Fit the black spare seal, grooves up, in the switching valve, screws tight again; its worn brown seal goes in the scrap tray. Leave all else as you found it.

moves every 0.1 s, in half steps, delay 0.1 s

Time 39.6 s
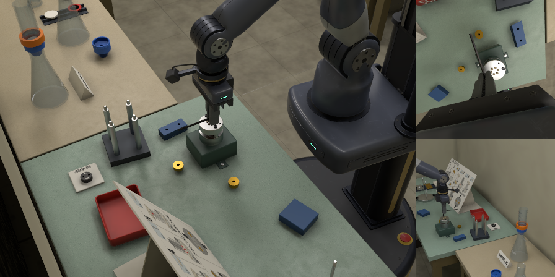C546 R501722479500600500440500580004e561611507

R507500499500392500500
R507500499498392499500
R506500501500394500500
R508500501500392500500
R507500503500390500500
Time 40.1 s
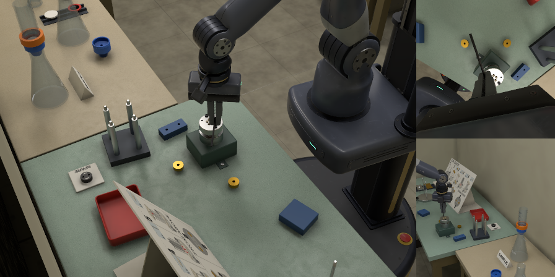C546 R503722478500600500400500501004e562611507

R507500503500390500500
R507500505500390500500
R504500506500392500500
R504500506500390500500
R501500507500396500500
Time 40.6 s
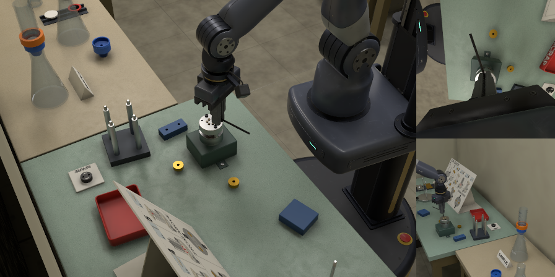C546 R504722479500600500458500409004e563611507

R502500505500416500500
R500500504500438500500
R501500503500468500500
R502500501500488500500
hold
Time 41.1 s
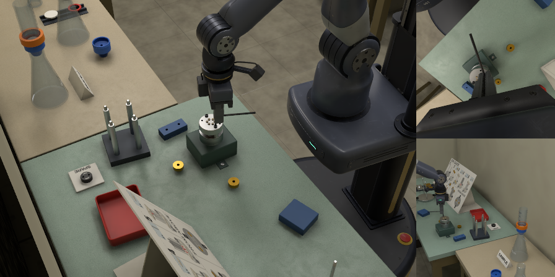C546 R504722480500600500515500401004e564611508

hold
R500500500
R500496500498506499500
R500492500498514499500
R501488498500528500500
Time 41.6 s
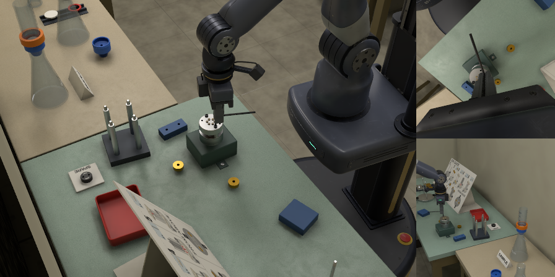C546 R504722480500600500512500401004e564611508

R501492498500544500500
R501496498500566500500
R499498497500592500500
R498498495500606500500
R496500494500612500500
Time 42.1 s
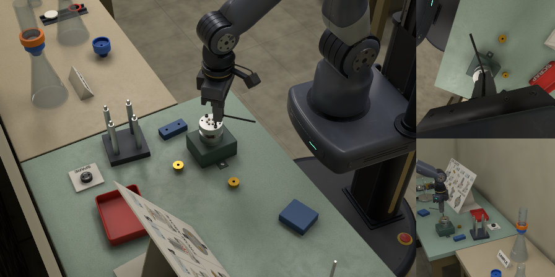C546 R504720479500600500462500408004e565610508

R495500496501612498500
R495500498501612498500
R494500499500612500500
R493500501500612500500
R492498503500614500500
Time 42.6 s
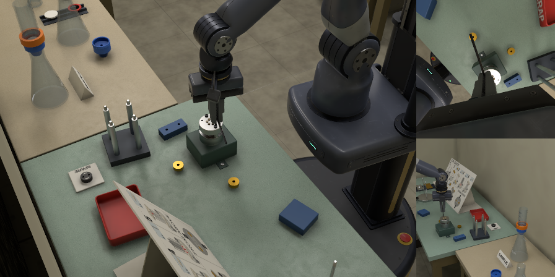C546 R503720478500600500401500487004e563611507

R494498504500612500500
R496500505500612500500
R496500505500612500500
R497500507498612499500
R499500508498614499500
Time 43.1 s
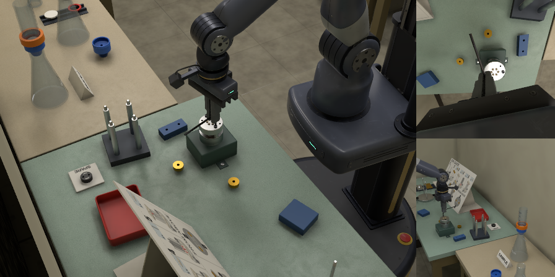C546 R501720479500600500441500581004e562611507

R499498508500610500500
R501498507500610500500
R503500508500612500500
R503500508501612498500
R504498506501614498500
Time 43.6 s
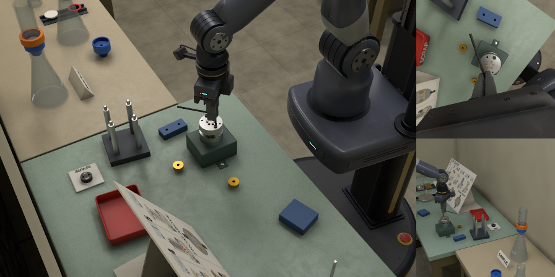C546 R501720481500600500542500591004e563611508

R505498504500614500500
R507500503500610500500
R507500503500612500500
R506498501500602500500
R504498500500582500500
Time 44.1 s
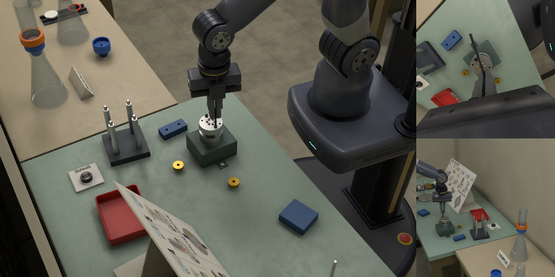C546 R503720482500600500600500497004e564611508

R504500500500558500500
R502504501500534500500
R502508501500520500500
R502510501500514500500
R502508501500510500500
